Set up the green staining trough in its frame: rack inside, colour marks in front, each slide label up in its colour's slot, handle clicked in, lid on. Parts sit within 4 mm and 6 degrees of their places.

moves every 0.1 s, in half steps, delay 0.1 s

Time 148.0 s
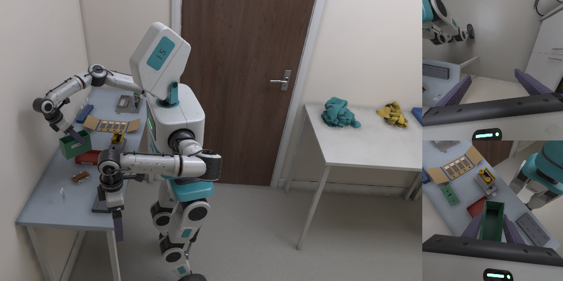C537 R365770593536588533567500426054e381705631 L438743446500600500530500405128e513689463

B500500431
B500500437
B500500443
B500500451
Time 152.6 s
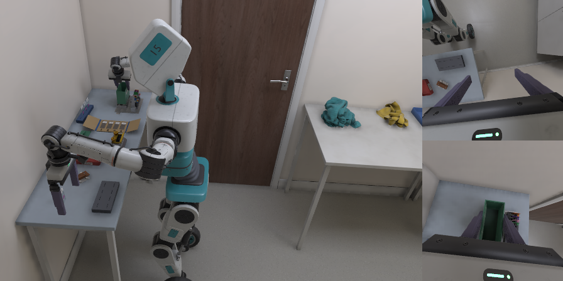C537 R380794761501587548600499499054e453721724 L395743469500600500498500400128e468690461

hold
R501508498
R501518498
R501522498
R500522500
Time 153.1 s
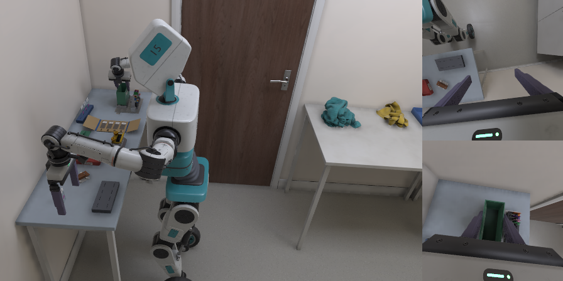C537 R380796761501587548600499499054e453721723 L395743469500600500498500400128e468690461

R498520499
R498518499500500500512
R500512500
hold
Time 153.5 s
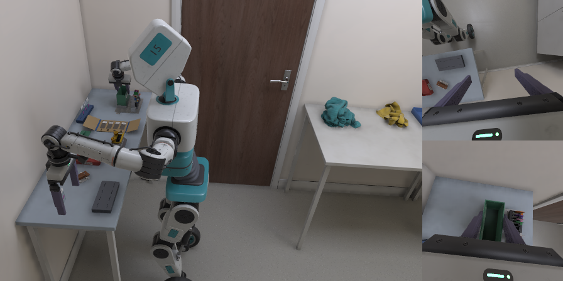C537 R380801761501587548600499499054e451722723 L395743469500600500498500400128e468690461

hold
hold
hold
R501482498
R501462498
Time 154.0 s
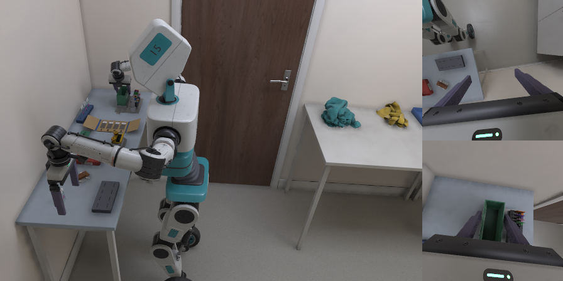C537 R380802761501587549600499499066e451722723 L395743469500600500498500400128e468690461

R500450500499506502500
R502450501497514503500
R503462497495518505500
R504476495495522505500
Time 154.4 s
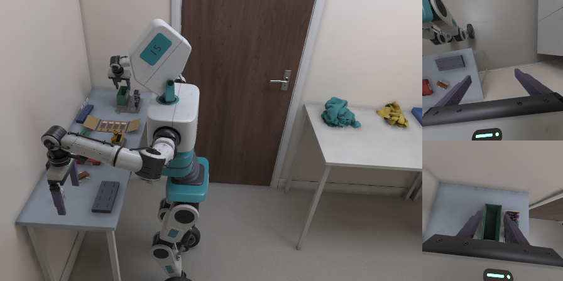C537 R380792761502588547600501494066e453721723 L395743469500600500498500400128e468690461

R504484495495522505500
R506488493495522505500
R507488491495522505500
R507488490495522505460
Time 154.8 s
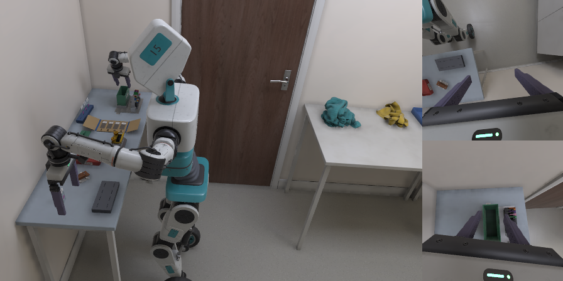C537 R381787759506590543597504478066e452720723 L395743469500600500498500400128e468690461

R508490488496522507500
R510490486494522507500
R513492485494524507500
R513492483494528507500
